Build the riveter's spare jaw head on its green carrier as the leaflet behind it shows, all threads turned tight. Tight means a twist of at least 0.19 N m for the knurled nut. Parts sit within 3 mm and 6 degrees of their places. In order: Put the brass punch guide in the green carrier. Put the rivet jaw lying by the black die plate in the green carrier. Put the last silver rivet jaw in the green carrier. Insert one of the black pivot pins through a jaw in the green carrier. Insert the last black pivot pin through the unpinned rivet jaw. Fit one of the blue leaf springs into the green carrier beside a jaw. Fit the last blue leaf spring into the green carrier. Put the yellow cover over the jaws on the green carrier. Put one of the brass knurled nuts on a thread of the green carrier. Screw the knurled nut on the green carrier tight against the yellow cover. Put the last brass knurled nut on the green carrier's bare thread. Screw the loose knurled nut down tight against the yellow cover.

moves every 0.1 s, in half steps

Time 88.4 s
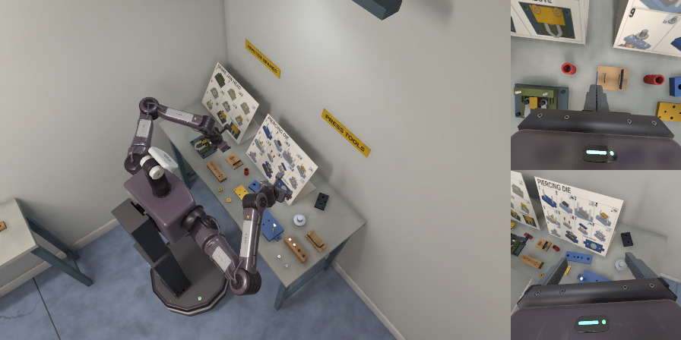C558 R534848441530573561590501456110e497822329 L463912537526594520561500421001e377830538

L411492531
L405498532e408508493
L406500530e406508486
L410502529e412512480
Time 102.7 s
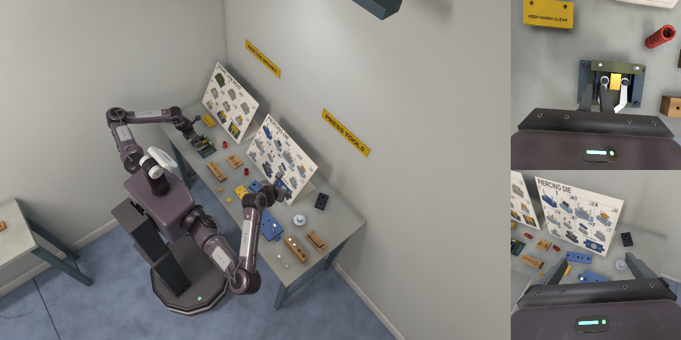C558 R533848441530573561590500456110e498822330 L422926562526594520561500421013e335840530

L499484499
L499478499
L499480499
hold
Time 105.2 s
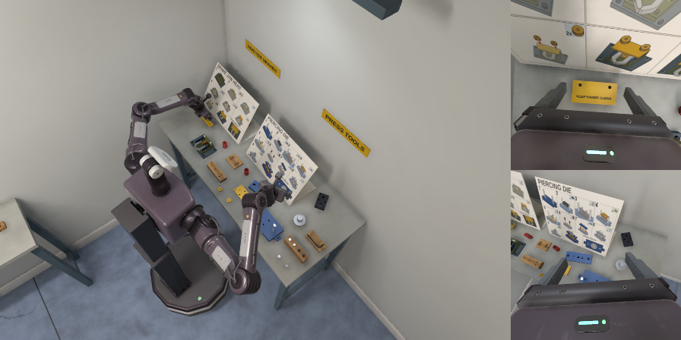C558 R533848441530573561590500456110e498822329 L436927606531592523561500421110e364840539

hold
L499498499
hold
L497500497
L496504496
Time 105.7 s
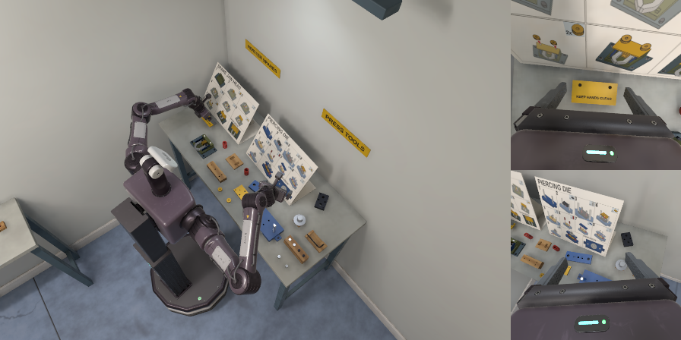C558 R533848441530573561590500456110e498822329 L436927606531592523561500421110e364840539

L493510496
L494518497
L496522496
L497516497
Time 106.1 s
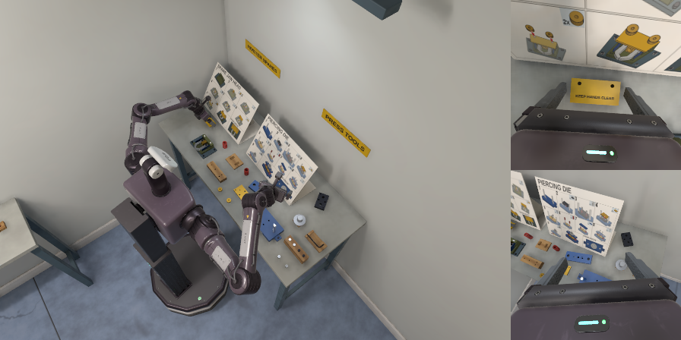C558 R533848441530573561590500456110e498822329 L435932605531592523561500421110e363842539

L499510499
hold
hold
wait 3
L500496497
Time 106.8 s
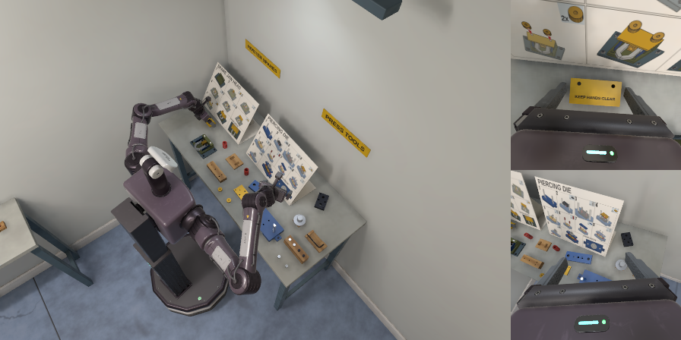C558 R533848441530573561590500456110e498822329 L435933605531592523561500421110e364842539

hold
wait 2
L499498499500500500460
L499498499500500500460
L499498499501500499460
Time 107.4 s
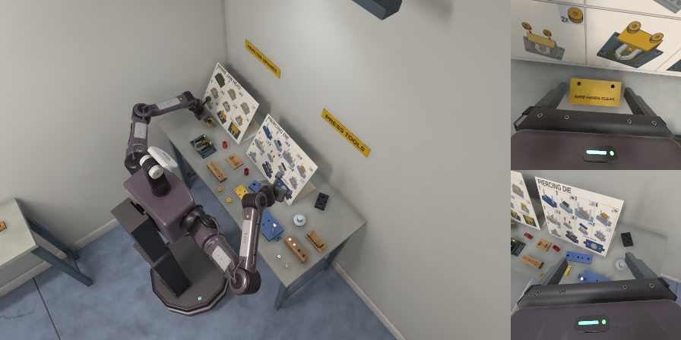C558 R533848441530573561590500456110e498822329 L435932605531592523561500421108e364842539

hold
L497498497500500500460
L500498497500500500490
L500498497500500500490
L500498497500500500490
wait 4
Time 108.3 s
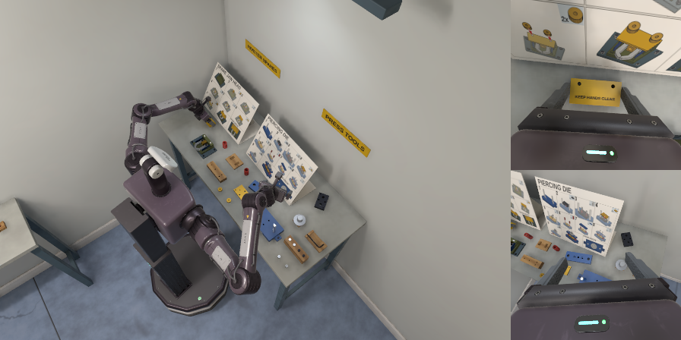C558 R533848441530573561590500456110e498822329 L435932605531592524561500421095e363842539

L499482499
L497464497
L498438493
L498424485
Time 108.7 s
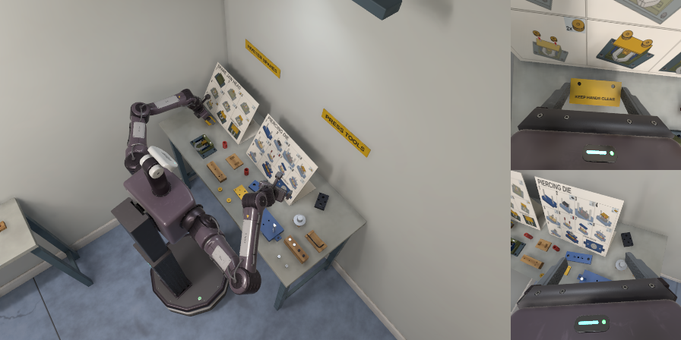C558 R534848441530573561590500456110e498822329 L435925605531592524561500421095e361839538

L495432465
L492456441e464480491
L490478417e450486486
L489492400e449498485
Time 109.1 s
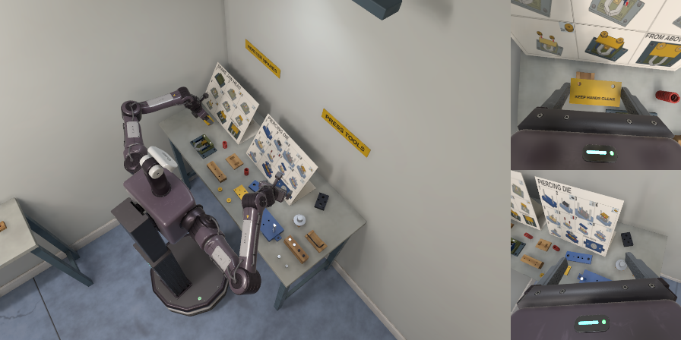C558 R533848441530573561590500456110e498822329 L434915593531592524561500421095e351835536

L489498391
L491496393
L489498397
L490502406
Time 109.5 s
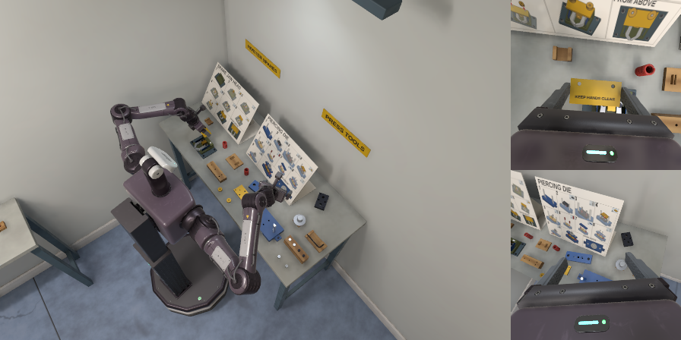C558 R533848441530573561590500456110e498822330 L432915570531592524561500421095e340837532

L492508421
L494516442
L496520469
L498518490
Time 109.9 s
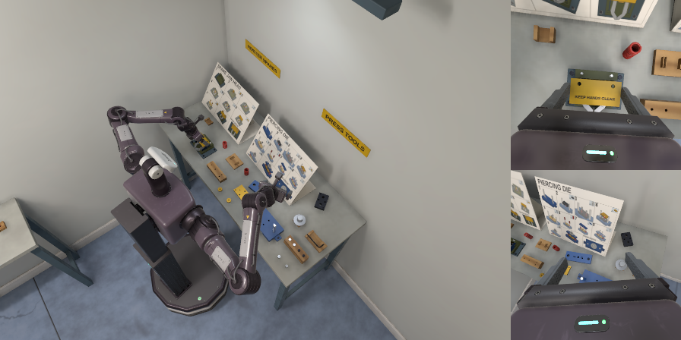C558 R533848441530573561590500456110e498822330 L431918557531592524561500421095e337839531

L499510499
hold
hold
hold
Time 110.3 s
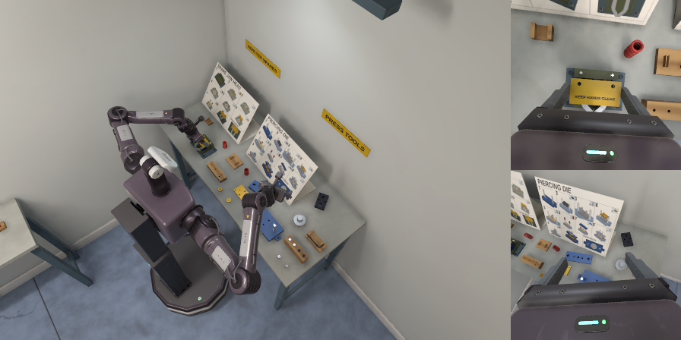C558 R533848441530573561590500456110e498822330 L431920557531592523561500421095e337839531

L506498503
L513500509
L516500512
L516500512
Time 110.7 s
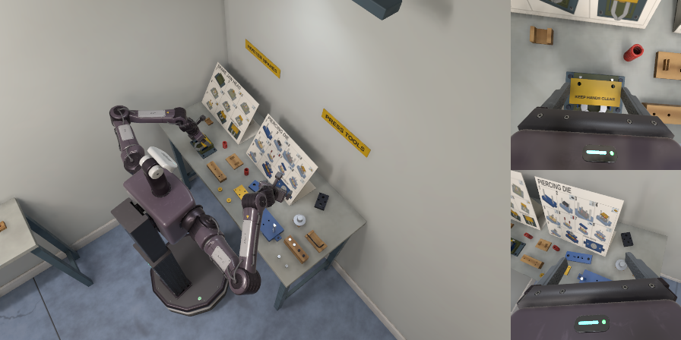C558 R533848441530573561590500456110e498822330 L433920559531592523561500421095e340839532

L512502508
L506504503
L500504500
L499504499
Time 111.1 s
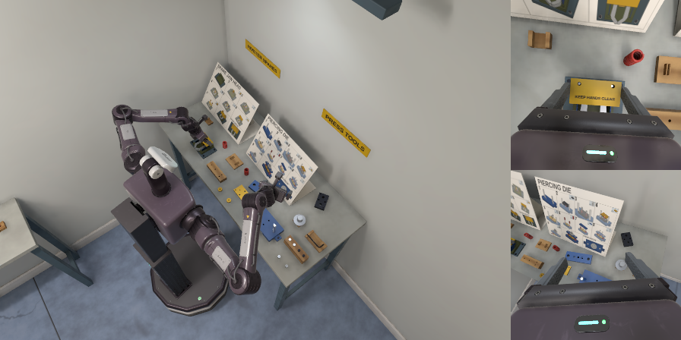C558 R533848441530573561590500456110e498822330 L435921561531592524561500421095e342839533

L499508499
L499510499
L499508499
L499506499
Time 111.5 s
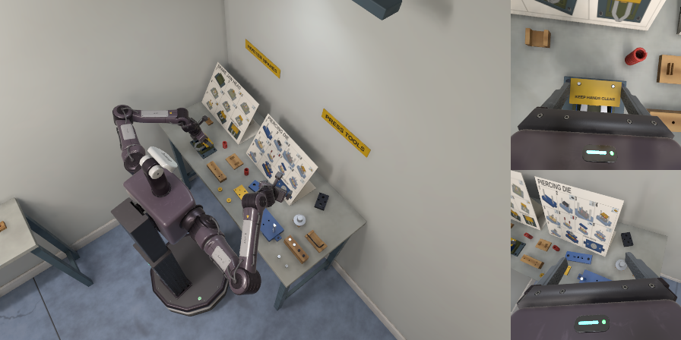C558 R534848441530573561590500456110e498822330 L435924561531592524561500421095e343839533

L499504499
hold
hold
L497498497
hold
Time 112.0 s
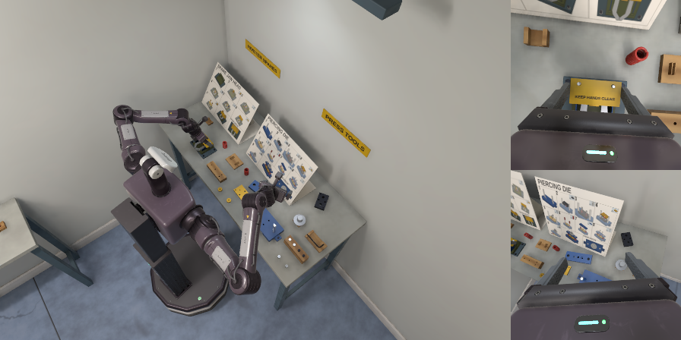C558 R533848441530573561590500456110e498822330 L435925561531592524561500421095e343839533

hold
L499498499500500500511
hold
hold
hold
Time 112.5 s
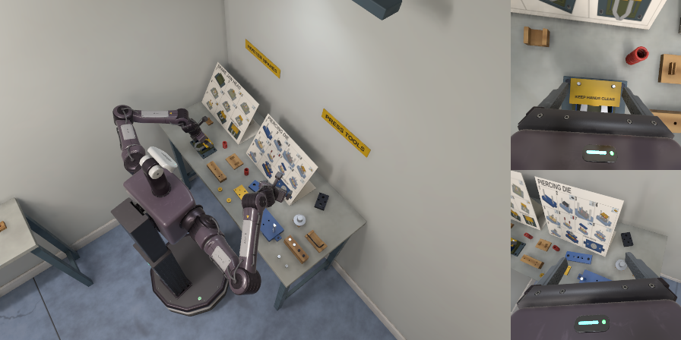C558 R533848441530573561590500456110e498822330 L435925561531592524561500421102e343839533

hold
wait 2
L499494499
L499486499
L499480499
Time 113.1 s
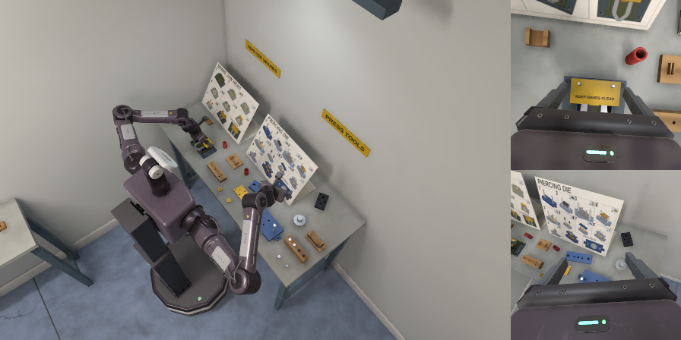C558 R534848441530573561590500456110e498822330 L435923561531592523561500421106e342839533

L499478499e504490501
L499484499e504490501
hold
hold
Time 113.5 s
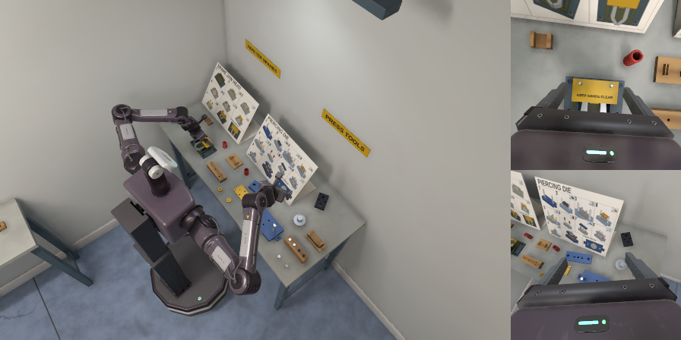C558 R534848441530573561590500456110e498822330 L435920561531592524561500421106e342838533

hold
hold
L499488499500500500460
L500478494499500501460
L508474474497500503460
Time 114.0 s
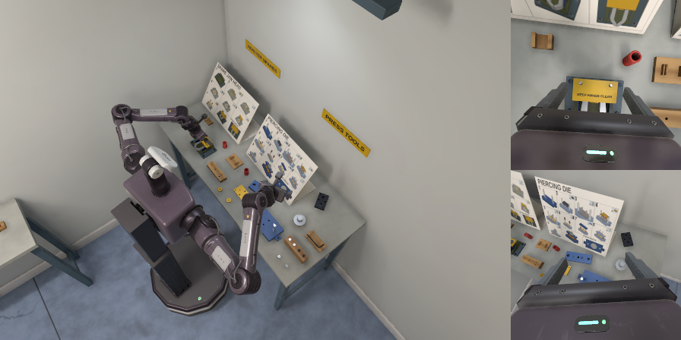C558 R533848441530573561590500456110e498822330 L435918560531592523561500421106e342837533

L515478449496500504500
L521486424495500509500
L529494407493500510460
L532500398492500512461e573478519
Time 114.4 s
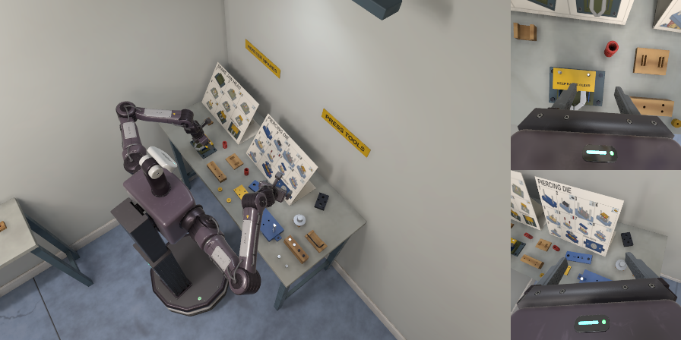C558 R533848441530573561590500456110e498822330 L440915545526595519561500421066e350835536

L529502399491500513500e581476516
L529500399491500513500e587480513
L530500397489500512500e594474505
L529500399489500512500e596466497
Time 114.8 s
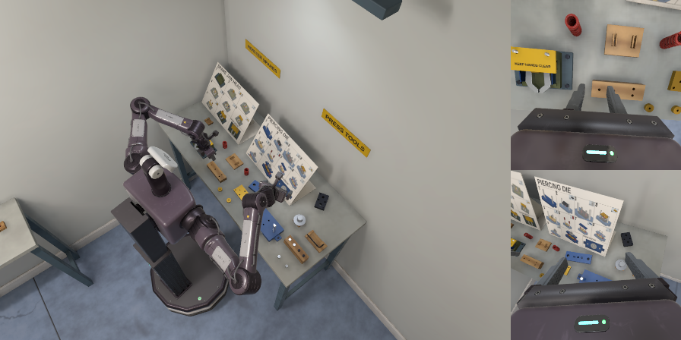C558 R534848441530573561590500455110e498822329 L447916523516598513561500421040e369829538

L529500399491500513500e601464488
L528500400491500513500e601464480
L529500401489500512500e597462470
L528500403490500510500e594472464
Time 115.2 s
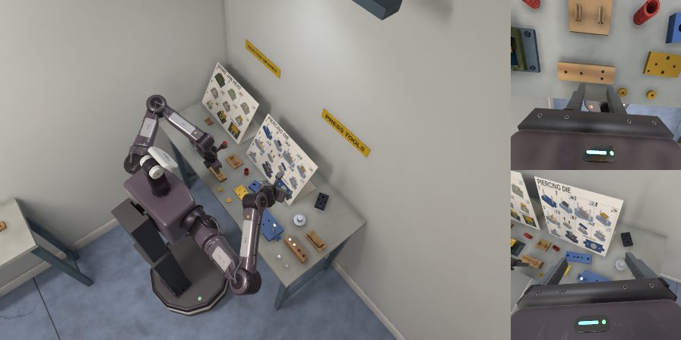C558 R534848441530573561590500456110e498822330 L454916501507600505561500421040e391821534

L525504409492500509500e584488466
L523518426493500507500
L514534447495500506500
L506544470
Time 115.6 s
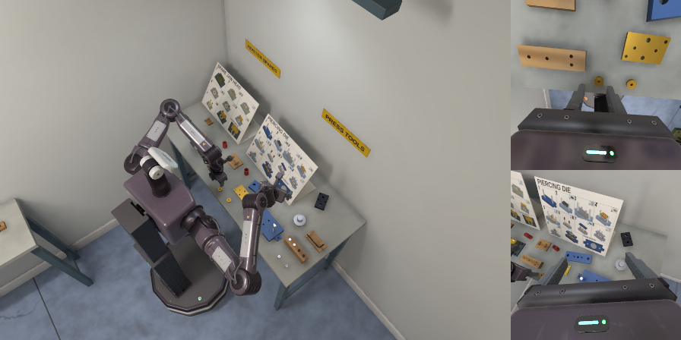C558 R534848441530573561590501456110e498822330 L459919486501600501561501421040e407821527

L501550490
L499540499
L497524500
L497510500
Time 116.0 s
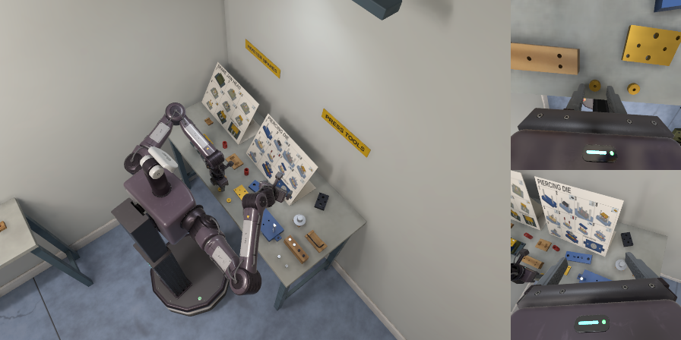C558 R534848441530573561590500456110e498822330 L460929483500600500561500421040e410827527

hold
hold
L497498500
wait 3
L496498502
hold
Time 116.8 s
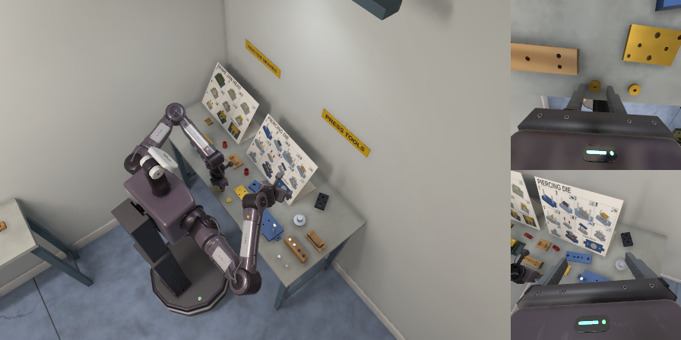C558 R534848441530573561590500456110e498822330 L459929483500600500561500421040e410827527

hold
L497500500
hold
L497504500
L496508499
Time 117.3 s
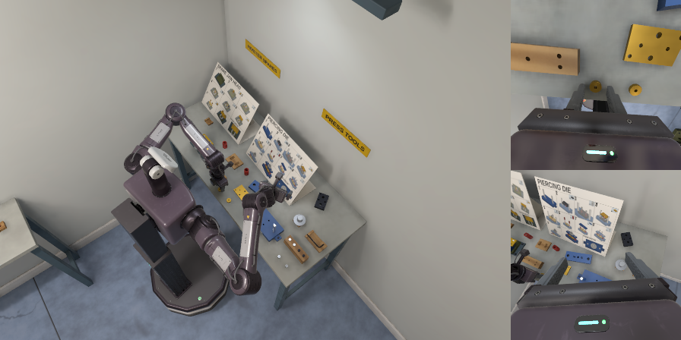C558 R534848441530573561590500456110e498822330 L459930483500600500561500421040e410827527

L494516497
L496520499
L496520499
L497514500
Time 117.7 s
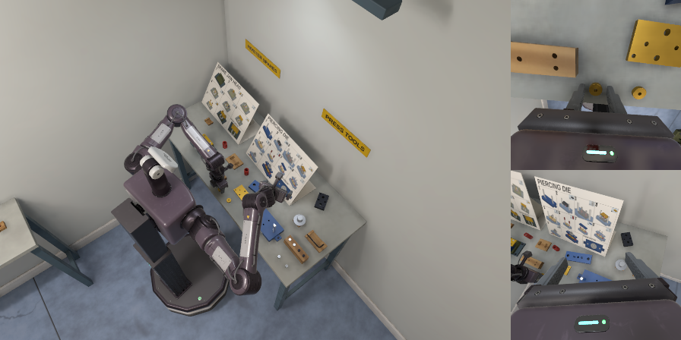C558 R534848441530573561590500456110e498822330 L459933483500600500561500421040e411830527

L497508500
hold
hold
hold
L497498500500500500460
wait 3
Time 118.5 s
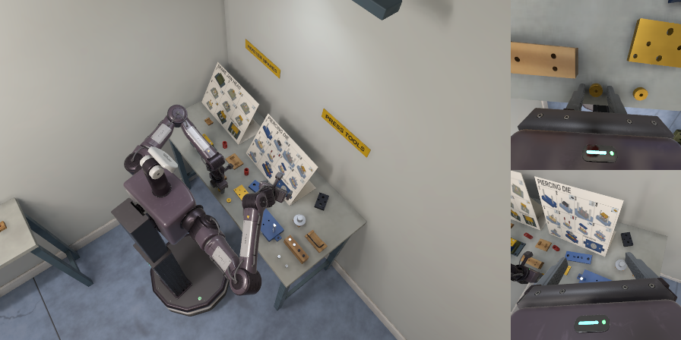C558 R534848441530573561590500456110e498822330 L459935483500600500561500421039e411830527

hold
hold
hold
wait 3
L497484500
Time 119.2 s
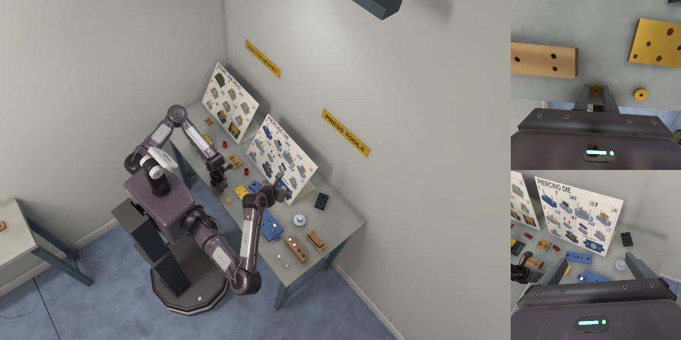C558 R534848441530573561590500456110e498822330 L459935483500600500561500421024e411830527

L497464500
L497438503500492497500
L496422507501482493500e466456507
Re497494500 L492430523502466486500
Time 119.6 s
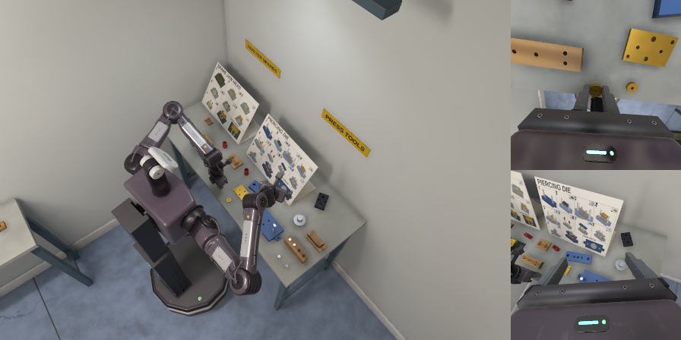C558 R534848441530573561590501456110e498822330 L459923484503600501566499425024e406823528

L490450540502450480500
L486472553501444479500
L485488560501442479500
L485496560501442479500
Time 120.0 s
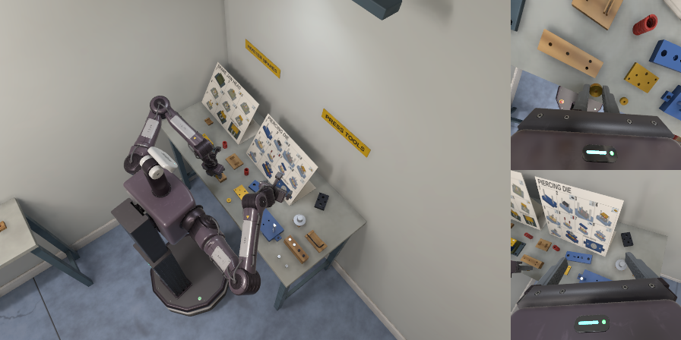C558 R533848441530573561590500456110e497821329 L457915495517598506590487457024e391822534

L485498557501442479500
L484498556496440480500e442512512
L482498554494440483500
L481498556492440488500
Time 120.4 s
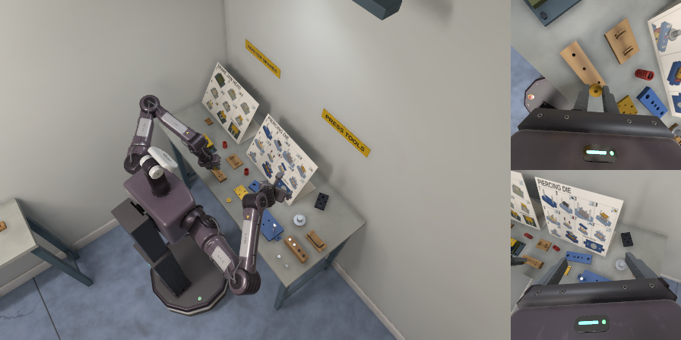C558 R534848441530573561590501456110e497821329 L454915506526596513596474495024e377825537

L479500554491440492500
L481498553488440492500
L482498552488440492500
L482498552488440492500e470506500
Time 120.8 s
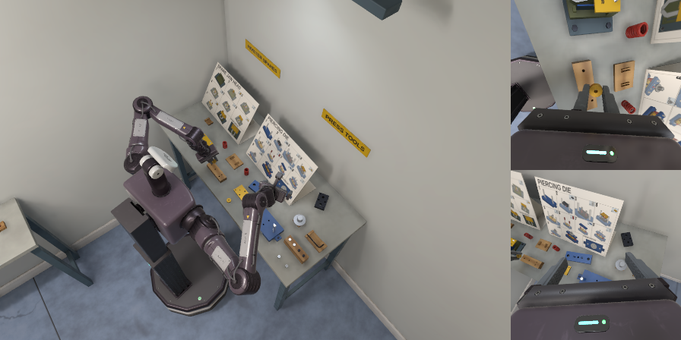C558 R534848441530573561590501456110e497821329 L450915519525595518583469546024e369829538

L481498550488440492500e470506500
L481498550490438490500e473508500
L481500550490438490500e476508499
L482500552488440489500e477508498
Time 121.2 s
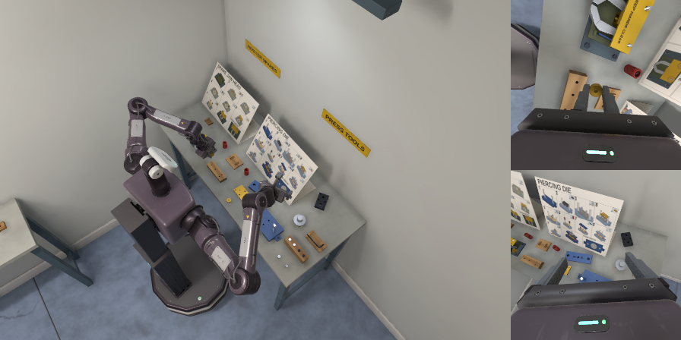C558 R534848441530573561590500456110e497821329 L446915530523595521551470581024e362830538

L482498552488440489500
L481498550490440490500
L481498550491440489500
L481500550488440489500
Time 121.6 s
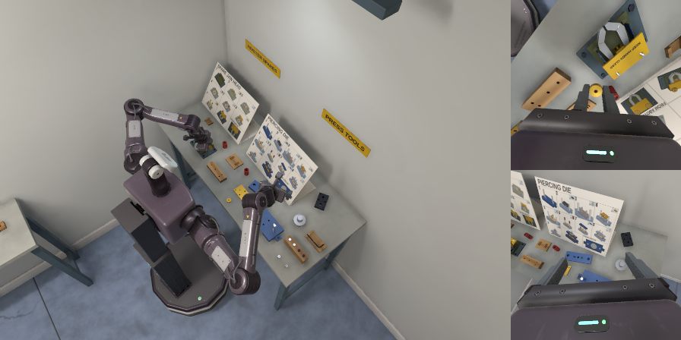C558 R534848441530573561590500456110e497821329 L443915540521595523513474596024e357832537

L479500552487440491500
L479498552484442496500
L478498550480442501500e511498502
L478500550479442502500e520488502
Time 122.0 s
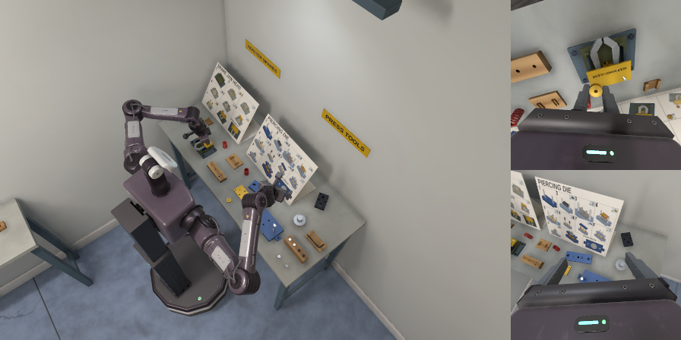C558 R533848441530573561590500456110e497821329 L438915553514597519462488592024e356834537

L478500550479442505500e526480502
L478500550479444505500e534474502
L478504550480446506500e535484503
L482512540485456505500e534498504
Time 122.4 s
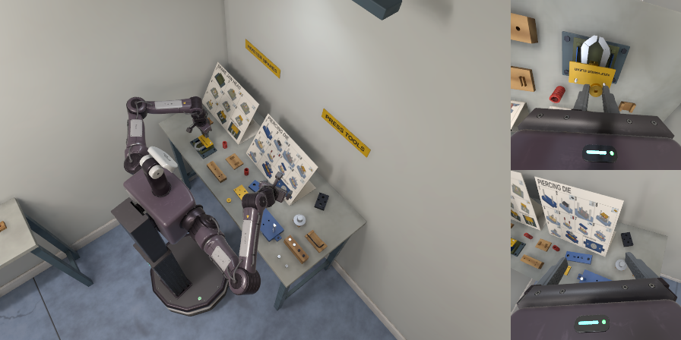C558 R534848441530573561590500456110e497821329 L433916565504600507427498568024e362829538

L487520526489466506500
L492518512493476504500
L496514502496486502500
L497506497497494500500
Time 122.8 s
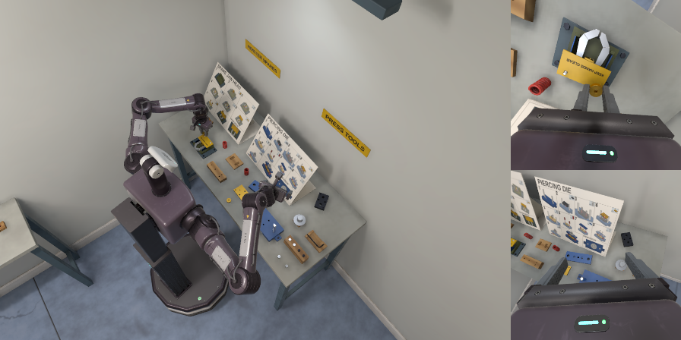C558 R534848441530573561590500456110e497822329 L432920569500600500415500553024e367831538

hold
hold
hold
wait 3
L500500497
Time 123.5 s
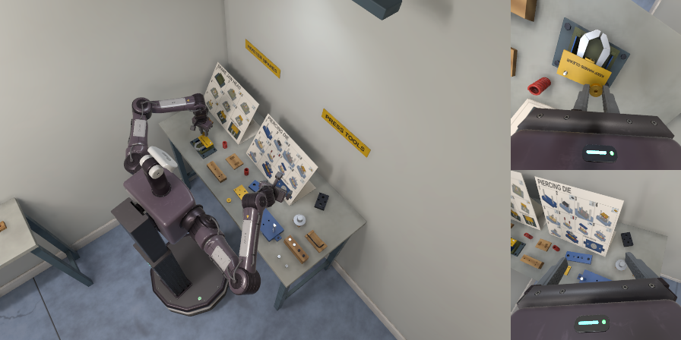C558 R534848441530573561590500456110e497821329 L432920569500600500415500552024e367831538

hold
L499498499
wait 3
L499500499
L499502499
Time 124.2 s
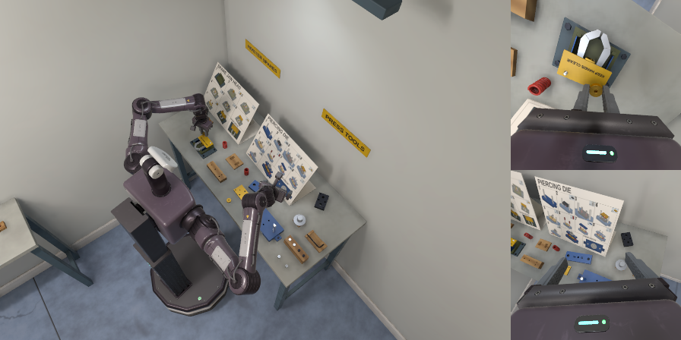C558 R534848441530573561590500456110e497821329 L432921569501600500415500552024e367831538

L499504499
L499504499
L499504499
L499506499
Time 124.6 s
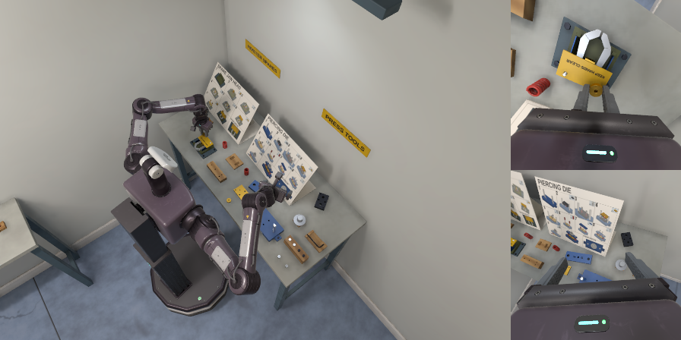C558 R533848441530573561590500456110e497821329 L432922568500600500415500552024e367832538

L499506499
L499504499
hold
hold
L499504499500542500500
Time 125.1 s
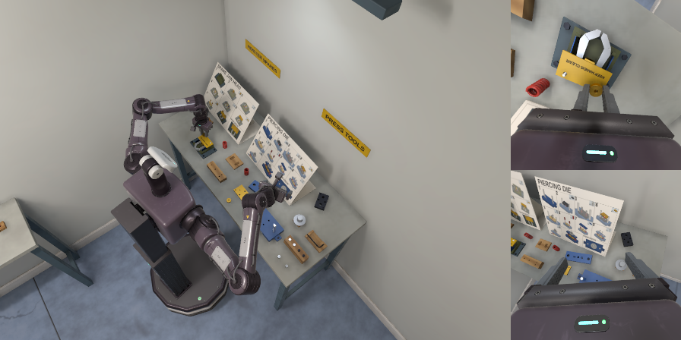C558 R534848441530573561590500456110e497821329 L432922568500600500415500552023e367832538

L499506499500586500500
L499506499500604500500e510486498
L499506499500606500500
L499506499500606500500
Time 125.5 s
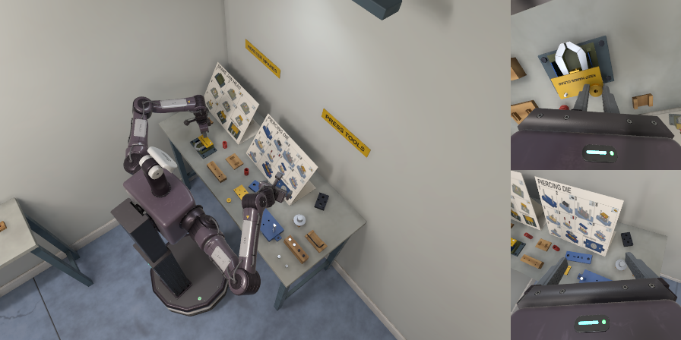C558 R533848441530573561590500456110e497821329 L432922568500600500479500598023e368829538

L499504499500606500500e511484497
L499504499500604500500
L499504499501604499500
L499504499501606499500
